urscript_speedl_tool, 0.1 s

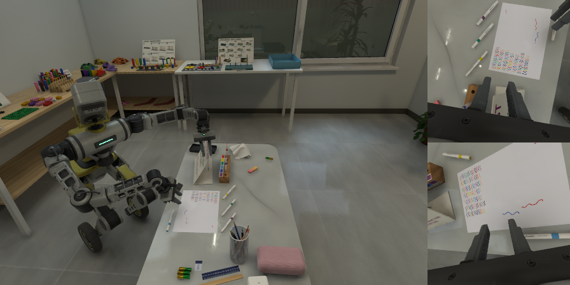R -201 818 920, 38 86 34, -3 38 -92, 33. L -61 693 1123, 11 91 -40, -98 16 8, 28. Base. Camera 919, -2 49 87, 100 4 0

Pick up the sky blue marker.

speedl(in_tool([-0.052, 0.048, -0.003, -0.29, -0.46, -1.68]), a=5) # right
rq_move(178) # right
speedl(in_tool([0.093, 0.105, 0.071, 0.23, 0.46, 0.57]), a=5) # left
rq_move(190) # left
set_base([0.000, 0.000, 0.00])
